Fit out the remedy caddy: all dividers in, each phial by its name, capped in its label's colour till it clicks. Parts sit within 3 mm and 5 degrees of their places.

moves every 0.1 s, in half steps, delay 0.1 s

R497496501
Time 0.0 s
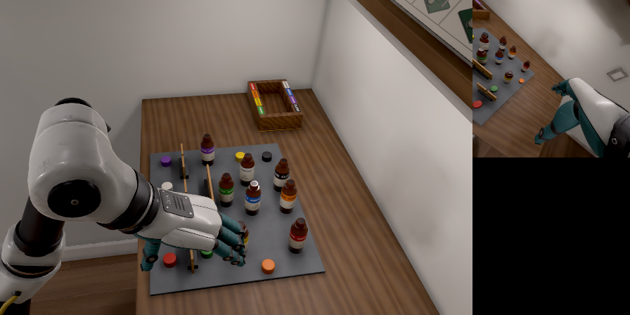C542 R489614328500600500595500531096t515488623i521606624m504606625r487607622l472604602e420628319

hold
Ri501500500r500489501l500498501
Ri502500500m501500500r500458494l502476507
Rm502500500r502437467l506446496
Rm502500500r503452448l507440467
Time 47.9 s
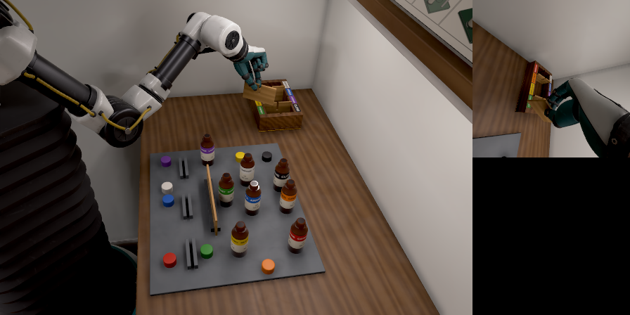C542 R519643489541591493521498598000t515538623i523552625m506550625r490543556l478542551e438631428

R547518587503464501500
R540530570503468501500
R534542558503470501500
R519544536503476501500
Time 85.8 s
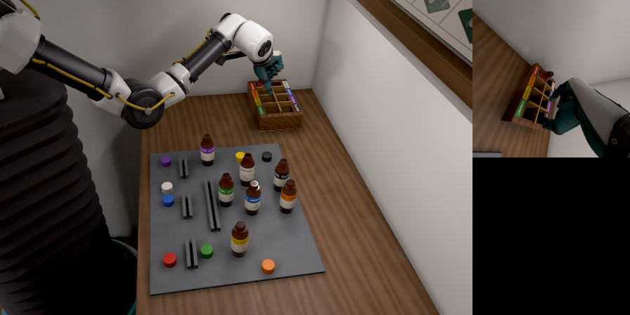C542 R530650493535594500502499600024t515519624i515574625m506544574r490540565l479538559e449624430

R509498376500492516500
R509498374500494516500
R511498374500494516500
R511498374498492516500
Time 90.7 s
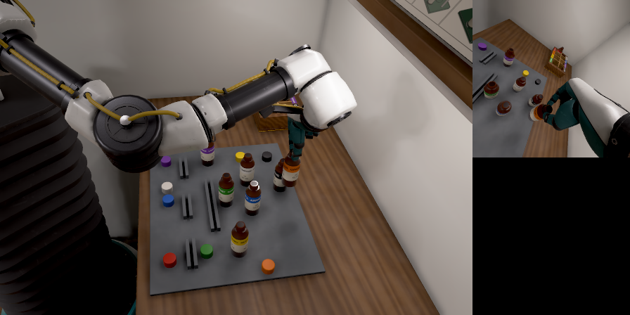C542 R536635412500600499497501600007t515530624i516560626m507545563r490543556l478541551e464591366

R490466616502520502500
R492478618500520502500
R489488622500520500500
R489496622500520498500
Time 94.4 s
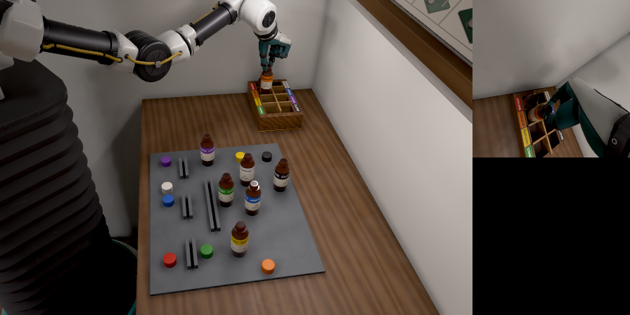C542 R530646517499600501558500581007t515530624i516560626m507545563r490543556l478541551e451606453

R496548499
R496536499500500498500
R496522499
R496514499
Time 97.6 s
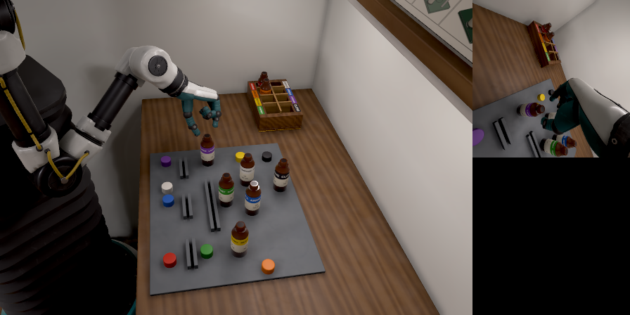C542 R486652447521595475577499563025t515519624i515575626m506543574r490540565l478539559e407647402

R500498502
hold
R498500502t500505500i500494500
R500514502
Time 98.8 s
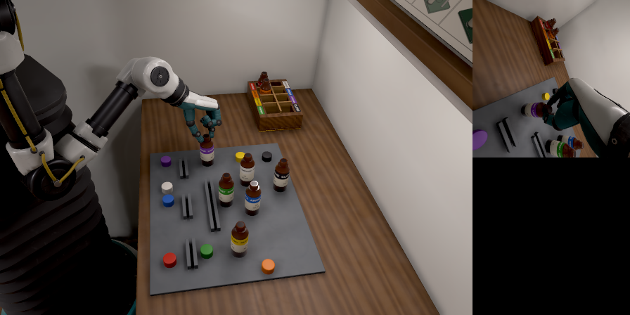C542 R486658448521595475577500563008t515528625i516560627m506543574r490540565l478539560e404647399

Rt501511497i502489496m500500497r500500497l501500497
R500498500t501514496i502487495
Rm500500497r500500497l501500497
Ri502487495m500500497r500500497l501501497
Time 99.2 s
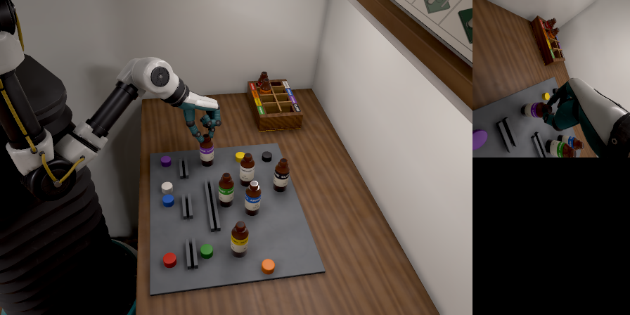C542 R486658447520595475577500563007t515529624i516559625m506543571r490540563l479539557e404647399

R499486504i502487496m500500497
R503466508498498500500m500500497r500500497l500500498
R519448525500496500500m500500497r500501497l500500498
R542442548500494500500
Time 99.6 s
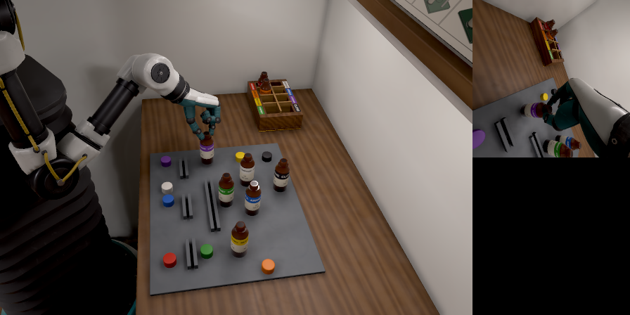C542 R487655448521594475577500564007t515529624i516559626m506544568r490540559l479539554e405647400

R563450569500492500500m500500497r500501498l500501498
R573462583500490500500
R577474587500490500500
R576478589500490500500m500501498r500501499l500501499
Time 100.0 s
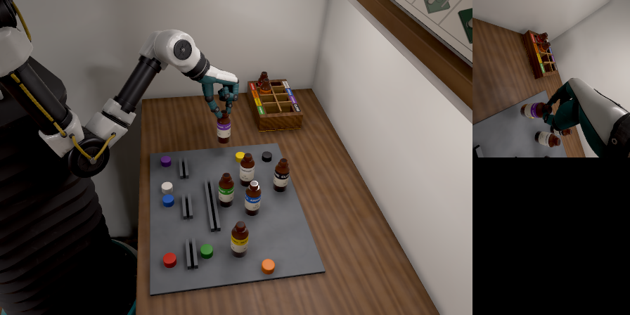C542 R499647461522595476573500568007t515529624i516559626m506544565r490541557l479540552e418644414

R576480589500490498500
R579480588502488498500
R579480586502488498500
R579478588502490498500
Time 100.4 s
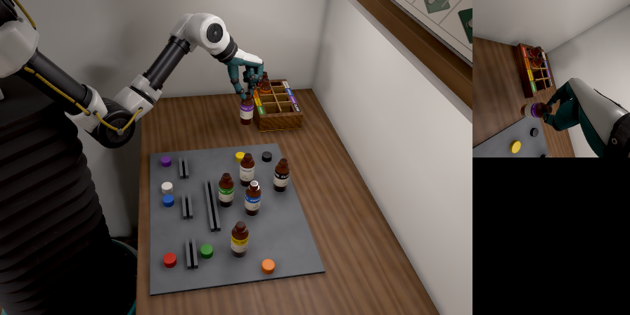C542 R515644479523595478568501573007t515529624i516559626m506545563r490542556l478541551e431636430

R577480587502490498500
R577480587502490498500
R575482583502490498500
R570484580502490498500
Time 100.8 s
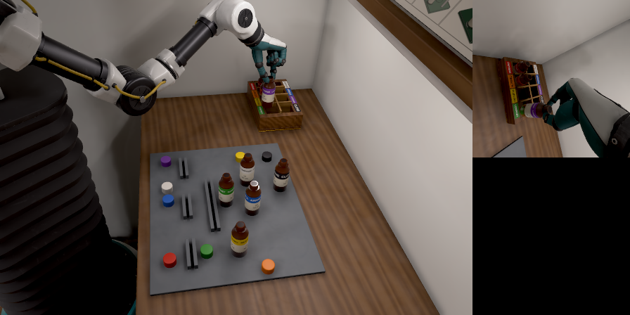C542 R531640496524595480563501578007t515529624i516559626m506545563r490542556l478541551e442623444

R554496564500492498500
R536506543500494498500
R519512523
R505506507502498498500
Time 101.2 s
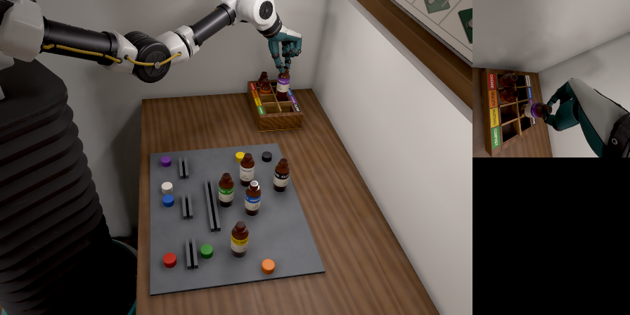C542 R541641508525595481559501581007t515529624i516559626m506545563r490542556l478541551e450607454

hold
hold
hold
R500504502
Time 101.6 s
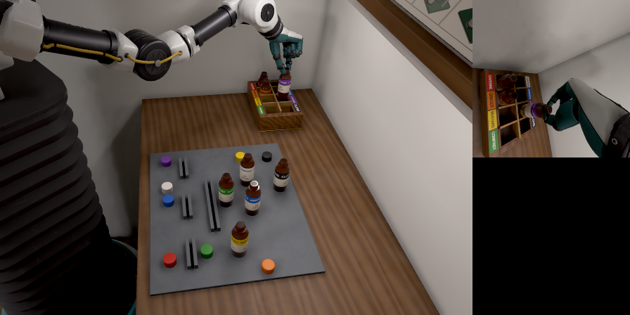C542 R542642508526595482559500581007t515529624i516559626m506545563r490542556l478541551e451606454

R501514504
R499522504
R498528502
R496540499
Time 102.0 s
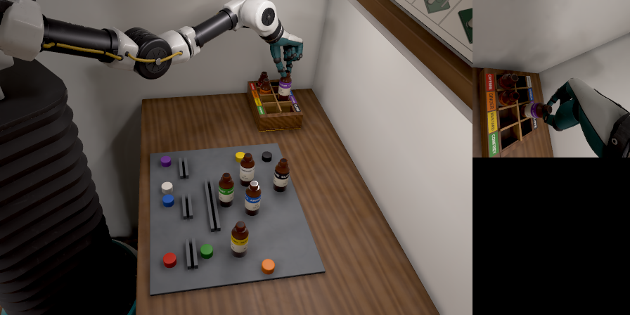C542 R543645509526595482559500581007t515529624i516559626m506545563r490542556l478541551e451605454

R496550497
R496546499
R496534499
R496520501
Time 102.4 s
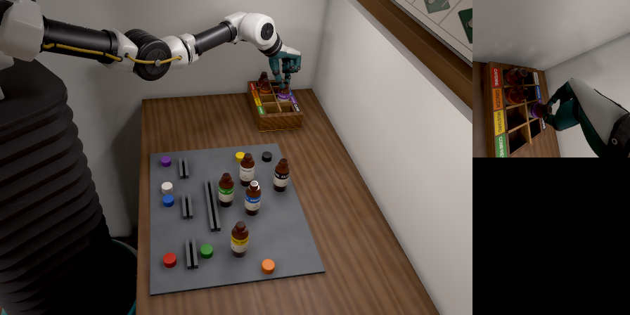C542 R543655509525595482559500581007t515529624i516559626m506545563r490542556l478541551e451606454

R496514499
hold
hold
hold
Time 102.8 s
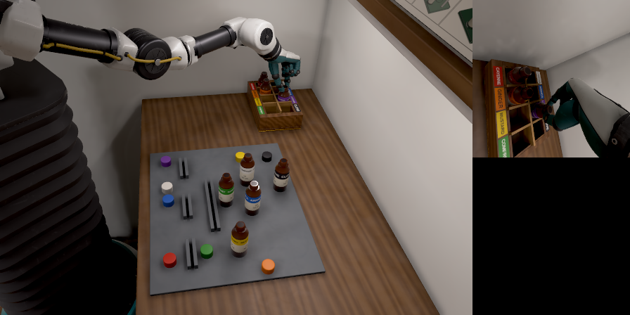C542 R543658509526595482559500581007t515529624i516559626m506545563r490542556l478541551e451605454

hold
Rt501507498i501493498
R496496499t501500500i500500501
R496494499t500498500i500502500
R496492499t500496500i500504499
R496478499t500490500i500513499m500500502r500499502l500499501
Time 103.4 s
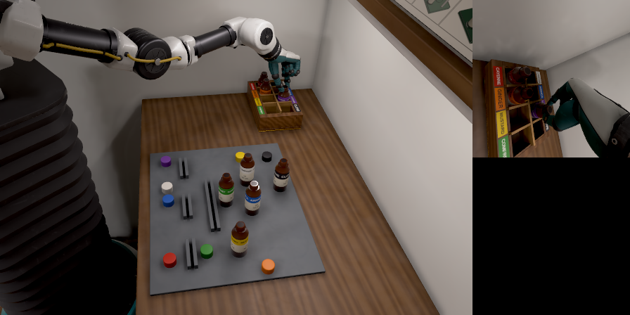C542 R543657509526595482559500581010t515528624i516561627m506545563r490542556l478541551e451605454

R497464494500502500500t500490500i499514499m500497504r500497503l501498505
R495456465500510502500t500495500i499509500m500499507r500499506l500499504
R491460432502520502500m500500506r500499504l500499503
R488474399503528505500t500501500m500501506l500500502
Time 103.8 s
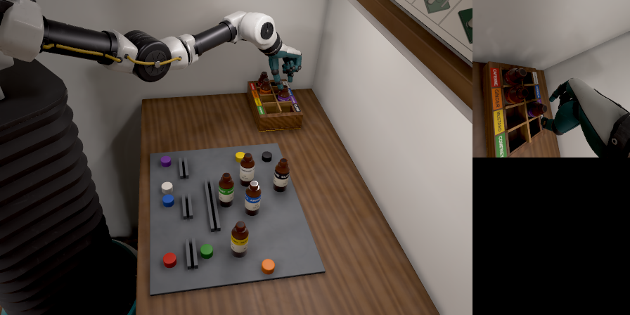C542 R542653507525595481560500580025t515518624i515574625m506543567r490540560l478540555e450607453

R486488385505532505500m500500504r500500502
R487500377503534505500m500500503r500500502l501500502
R489502377503534505500r500500502
R487502377505534505500r500500502l500500502
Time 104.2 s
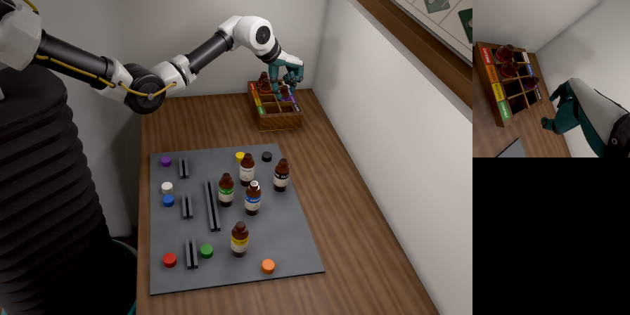C542 R540650486518596480575499566025t515519624i515575625m506543574r490540563l478539557e448621439

R487500377505532505500l500500502
R487500377505532505500r500500502
R489498377505532505500
R487500377506534503500
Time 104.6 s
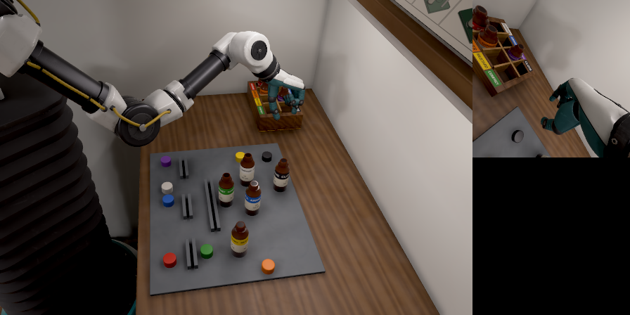C542 R538651462511597480588500548025t515519624i515575625m506543574r490540566l479539559e448629419

R487500379506534503500
R486500385506532503500
R489498393506528503500
R489498420504522501500
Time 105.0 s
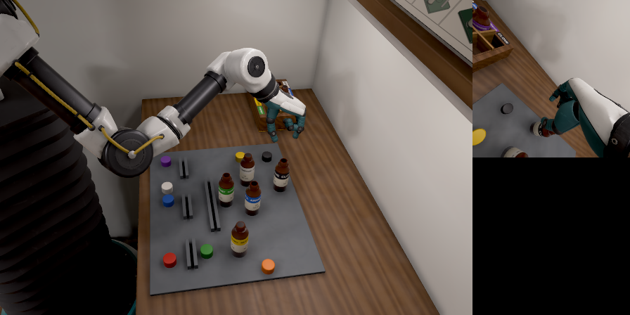C542 R536651438505598483596500527025t515519624i515575625m506543574r491540566l479539559e448629395

R494498445502514500500
R496498473500508500500
hold
hold
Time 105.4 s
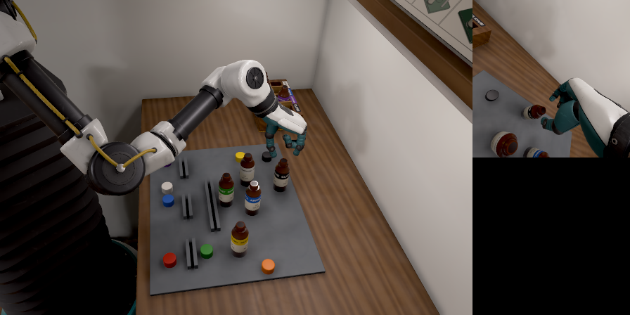C542 R535652425503599485599499516025t515519624i515575625m506543574r491540566l479539559e448624380

hold
hold
hold
hold
R498498502
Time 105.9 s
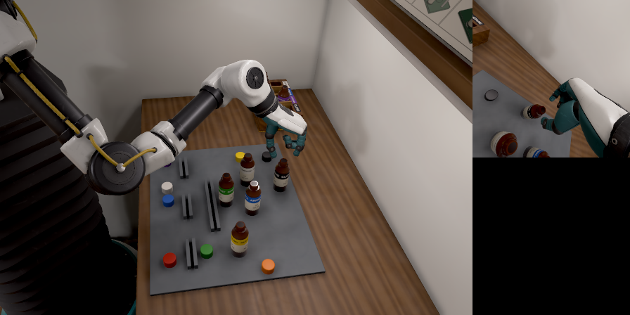C542 R535652425503599484599500516025t515519624i515575625m506543574r491540566l479539559e448624380

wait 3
R498512502t500505500i500495500
R498526502
R498532502t500504500i500494500
R500524500t500504500i500494500
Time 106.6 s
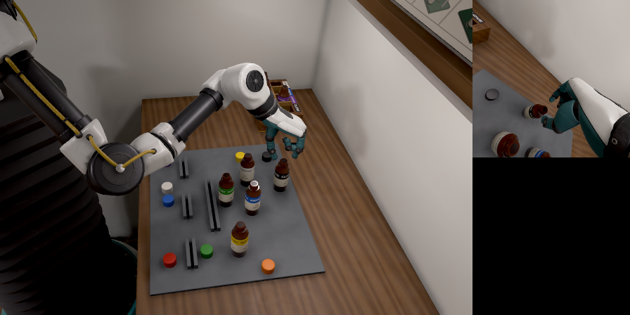C542 R535655425503599484599500516019t515523624i515571626m506543574r491540566l479539559e447625381

R498512500i500494500
Rt500504500i500494500
R498498502t500504500i500494500
Rt500504500i501494500
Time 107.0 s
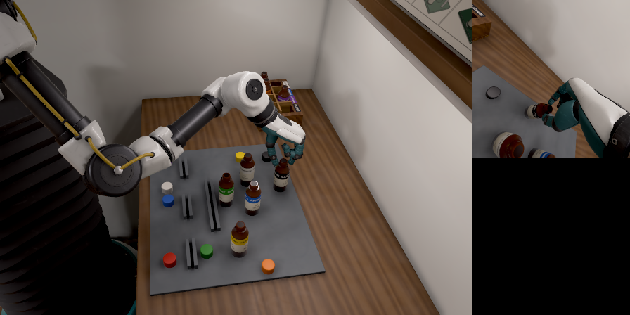C542 R535658425503599484599500516012t515527624i515564626m506543574r491540566l479539559e446627382

Rt500504500i501494500
Rt500502500i501496499
Rt501507498i501492497m500500498r500501498l500500499
Rt501513496i501488495m500500497r500500497l501500497
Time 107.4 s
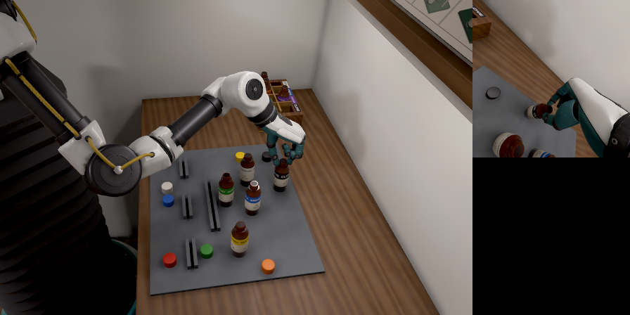C542 R535658425503599484599500516008t515528625i516560626m506543574r491540566l479539559e446627382

Rt501514496i501488496m500500497
Rt501514496i502487496m500500497r500500497l501500497
Rm500500497r500500497
Rm500500497l500500498
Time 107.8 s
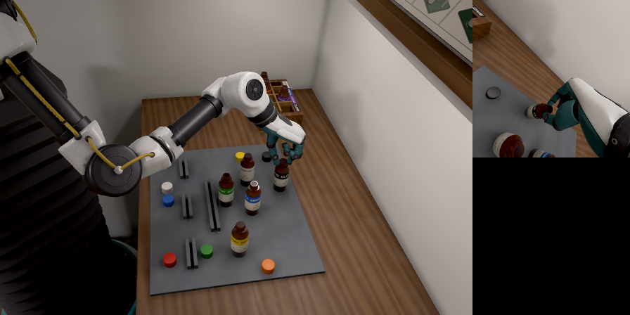C542 R535658425503599484599500516007t515530624i516559626m506544571r491540563l479539556e446627382

R498492502500498500500m500500497r499500497l500500498
R499478510500494500500
R501460524500490500500m500500497r500501497l500501498
R506452557500480500500
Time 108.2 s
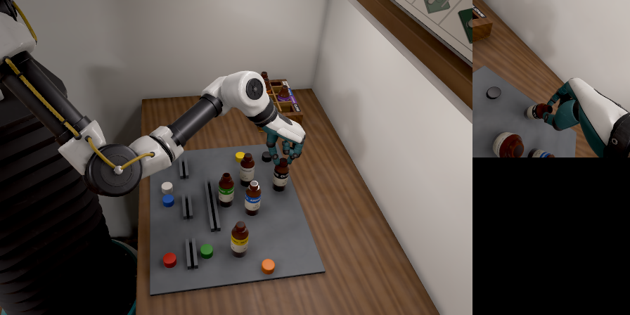C542 R535657426503599484599500517007t515530624i516559626m507544567r490540559l479539554e446626382

R510456590500472500500m500500497r500501498l500501498
R513464611500466500500
R512468617500466500500
R514470617500464500500m500501499r499501499l500501499
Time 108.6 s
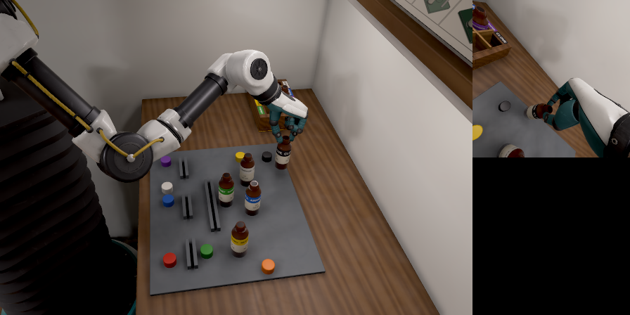C542 R537650441505599485594500533007t515530624i516560626m507544564r490541557l479541552e449628396

R512472617502464500500
R512472617502464498500
R512470617500464498500r500502499
R512470617500464498500
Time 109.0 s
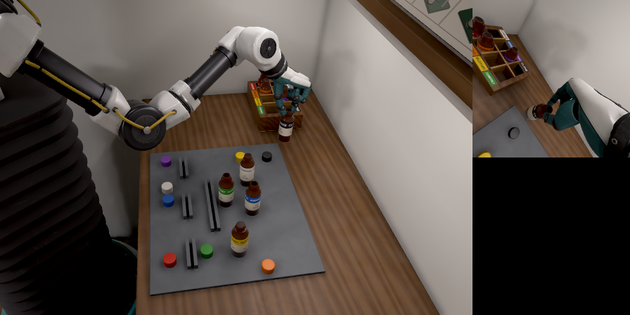C542 R540645464508599487584500555007t515530624i516560626m507545563r490542556l478542551e452625418

R512470617500466498500
R511476611502468498500
R509480598502470498500
R506494572502476500500
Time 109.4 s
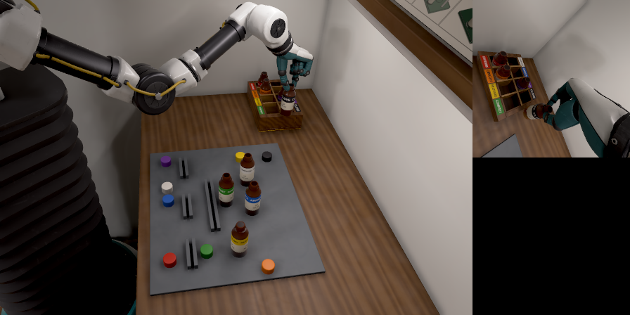C542 R543641487511599489568500573007t515530624i516560626m507545563r490543556l478542551e455615437

R502506545500484500500
R500508518500492500500
R497502506
R498494500
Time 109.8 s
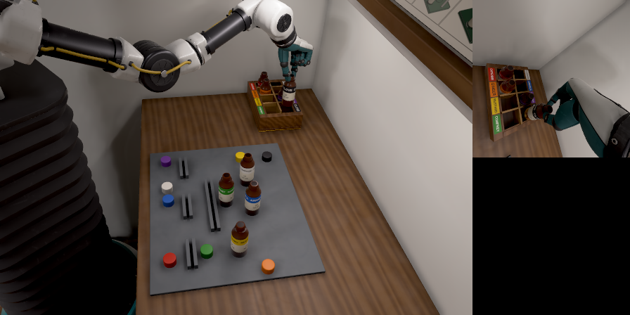C542 R544642498512599491559500581007t515530624i516560626m507545563r490543556l478542551e457607445

hold
hold
hold
hold
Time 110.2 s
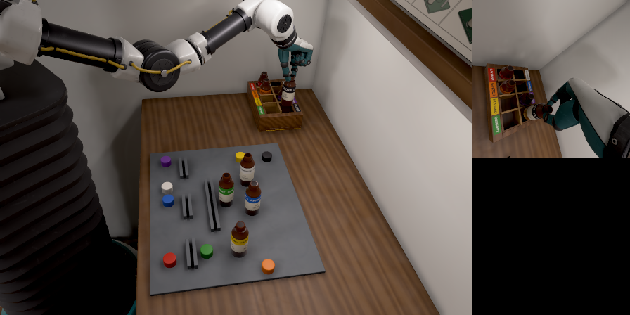C542 R545642498512599491559500581007t515530624i516560626m507545563r490543556l478542551e457607445

R496494499
hold
hold
hold
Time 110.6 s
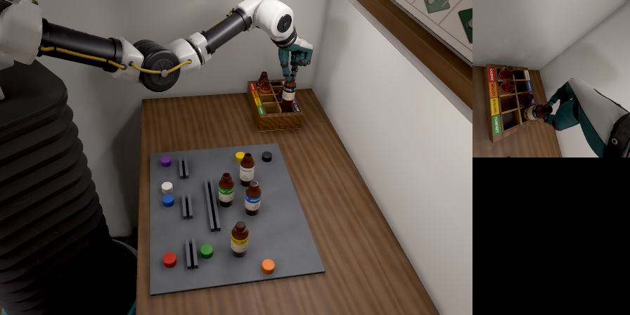C542 R545641498512599491559500581007t515530624i516560626m507545563r490543556l478542551e457607445

R494504497502500498500
R492514497503500496500
R494524497
R496528499
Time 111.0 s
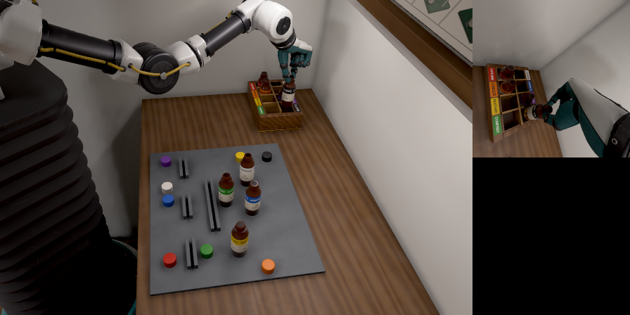C542 R544643497513599492559499581007t515530624i516560626m507545563r490543556l478542551e456609444

R496540499
R496550499
R496548499
R496534499
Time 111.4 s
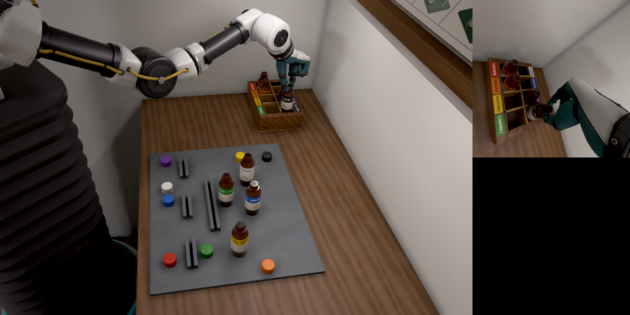C542 R544651497514599492559498581007t515530624i516560626m507545563r490543556l478542551e455611443

R496522499
R496514499
hold
hold
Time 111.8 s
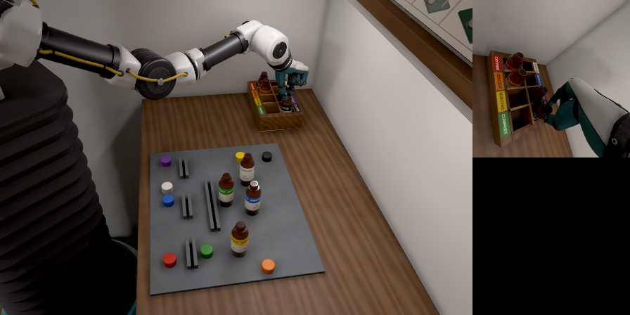C542 R544658497514599492559498581007t515530624i516559626m507545563r490543556l478542551e454611443

Rt502510498i502490497
R498496500t501503499i501496499
R498494500t500499500i500501500
R496490499t499497500i499503500
R496476499t500496500i499505500
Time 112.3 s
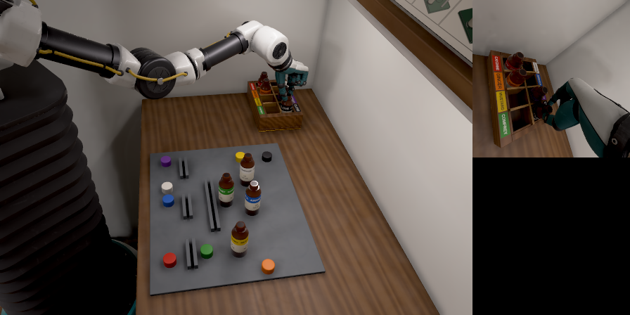C542 R544657497514599492559498581009t516528624i516560626m507545563r490543556l478542551e455611443

R495464495502498500500t500487500i500515499m500498503r500498504l500499504
R489456466503488505500t500492500i500512500m500499504l500499503
R477462432505476507500t500496500m500499508r500498507l501498505
R470474399505466511500t500501500i500501500r500500504l500499502
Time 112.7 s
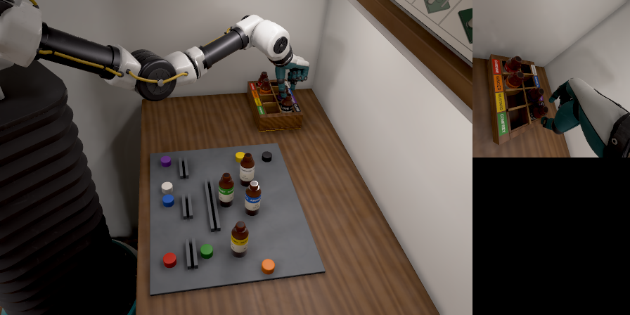C542 R543652496513599494557498582025t515519624i515573626m507544566r490541559l478541553e455612441

R464490384504462513500m499500506r500500504l500500502
R462498378504460513500l500500502
R460500379504460513500m500500502r500500502
R460500381504460515500r500500502l501500502
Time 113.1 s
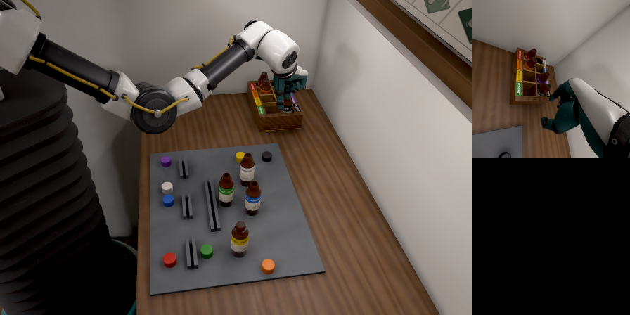C542 R538650475507600499536498593024t515519624i515574626m506543573r490541564l478540556e458619418

R460498381502462516500
R460500379502462516500r500499501l500500501
R462500382500462514500l500500501
R462500380500460514500
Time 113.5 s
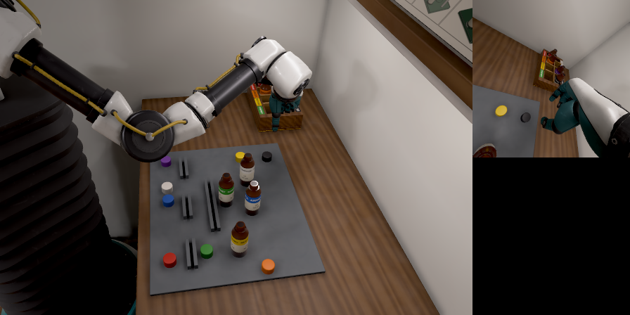C542 R530650452498600501511499599024t515520624i515574626m506543574r490541566l479540558e461615392

R462500380498460514500l501499501
R462500382498462516500
R462500382498462516500
R465500388496464514500
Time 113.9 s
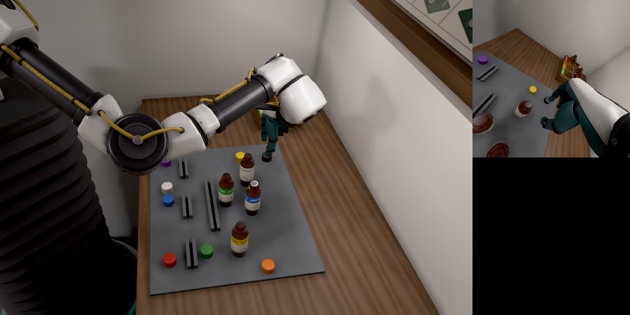C542 R523651429489599498484500599024t515520624i515574626m506543574r490540566l479539560e462606376

R468500399496466512500
R473500421497474510500
R479498447497482508500
R488496472
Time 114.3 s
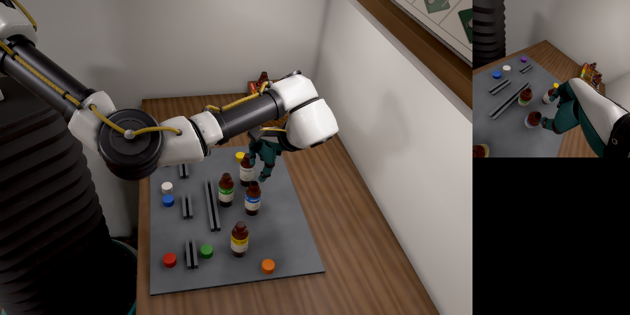C542 R517652409482598493463500593024t515520624i515574626m506543574r490540566l479539560e462600369

R493496491
hold
hold
hold
hold
